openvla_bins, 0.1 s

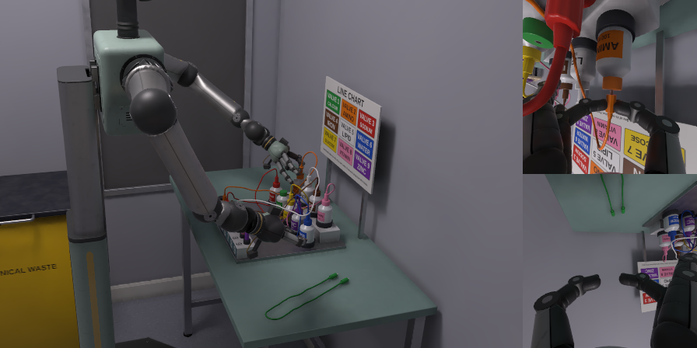R 99 170 1584, 73 27 62, -53 -34 78, 24, tips 0 -22 129, 23 99 132, 0 20 131, -23 102 129. L 151 -16 2185, 76 64 -15, 45 -34 83, 6, tips 0 14 129, 23 -77 145, 0 -10 132, -23 -78 145. Base. Camera 993, 3 -92 -39

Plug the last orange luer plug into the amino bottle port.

128 128 128 128 128 128 48 128 128 128 128 128 128 128 128 128 128 128 128 128 128 128 128 128 128 0 128 128 128 128 128 128 128 128 128 128 128 128 128 128 128
